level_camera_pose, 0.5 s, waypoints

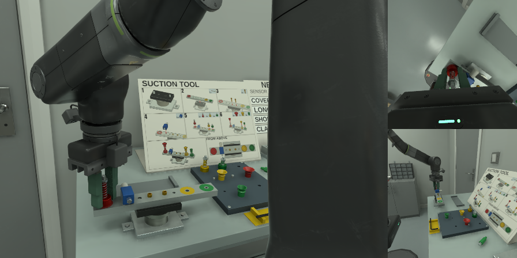R -153 280 436, 0 100 0, 44 0 90, 25. Base. Camera 364, 2 29 96, 100 -7 0
R462570359500600500544500590025 B500500500

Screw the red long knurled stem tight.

R462570359500600500512500599040
